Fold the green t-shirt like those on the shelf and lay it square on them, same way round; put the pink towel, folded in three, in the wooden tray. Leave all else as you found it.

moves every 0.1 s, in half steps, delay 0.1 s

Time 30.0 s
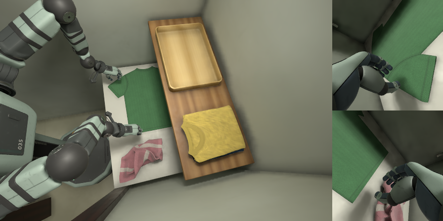C571 R478714291503600501598497518029t513518604i518560605m503560605r490561602e451611248 L444721370500600500402500478029t513482604i518440605m503440605r490440602e422606369

R487548512500496503500e511558499 L473526482
R484554512499496501500e505560507 L471528482
R484550512499496501500e502556507 L472526483
R488540511500496503500e504548498 L476522484
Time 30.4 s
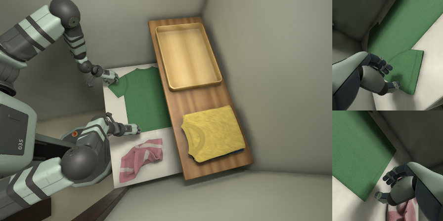C571 R475725294501600500598499521029t513518604i518560605m503560605r490561602e452623248 L438727367500600500402500478029t513482604i518440605m503440605r490440602e422613372

R489530506e503536497 L482516487
R492522503500498500500 L488510489
R496510502500498500500 L493504493
hold
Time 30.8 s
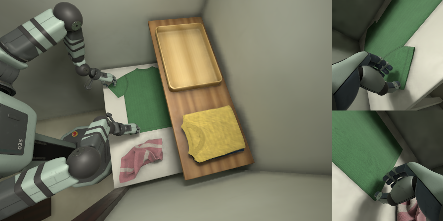C571 R474730295500600500597500522029t513518604i518560605m503560605r490561602e452628248 L436730365500600500402500478029t513482604i518440605m503440605r490440602e422617373

R500498497
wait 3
R497498497
L497496497
R498498496
